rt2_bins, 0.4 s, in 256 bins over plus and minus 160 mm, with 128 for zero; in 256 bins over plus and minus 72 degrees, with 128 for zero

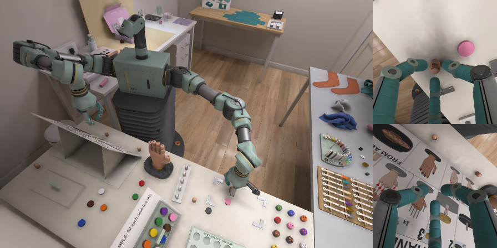R 423 -107 224, -1 0 -100, 17 99 0, 23, tips 0 -20 146, 17 10 146, -17 10 146. L 528 568 35, 0 0 -100, 98 -21 0, 28, tips 0 22 147, 19 -11 147, -19 -11 146. Base. Camera 930 377 844, -68 -8 -73, -17 98 6

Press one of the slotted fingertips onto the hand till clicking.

0 128 128 128 128 128 128 213 128 128 128 128 128 128 128 128 128 128 128 121 128 128 128 224 128 124 128 124 130 128 131 131 128 128 128 128
